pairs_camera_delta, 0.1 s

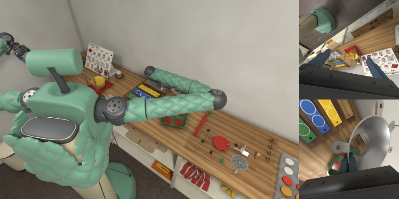R 89 -105 1324, 40 47 79, 74 -67 2, 4. L -965 -321 1306, 43 61 66, -12 -69 71, 110. Base. Camera 1098, -1 -71 -70

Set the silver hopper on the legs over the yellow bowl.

R: position x=-53 y=-20 z=+12 rotation rx=+0.4 ry=-5.1 rz=-5.6 grip=-4 | L: position x=+0 y=+1 z=+0 | base forward=+0 left=+0 turn_left=+0.0
